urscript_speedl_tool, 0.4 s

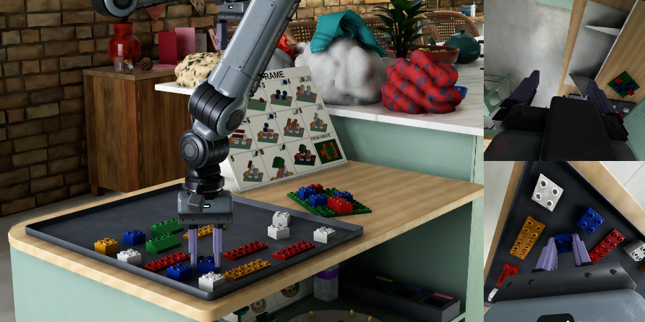R -67 514 1372, 0 100 0, -100 0 -6, 31. L -15 214 2214, 0 100 0, 74 0 -68, 94. Base. Camera 540, 0 24 97, 100 0 0

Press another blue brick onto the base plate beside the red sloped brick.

speedl(in_tool([0.000, 0.000, -0.020, 0.00, 0.00, 0.00]), a=5) # right
rq_move(199) # right
speedl(in_tool([0.000, 0.000, 0.000, 0.00, 0.00, 0.00]), a=5) # left
rq_move(0) # left
set_base([0.000, 0.000, 0.000])
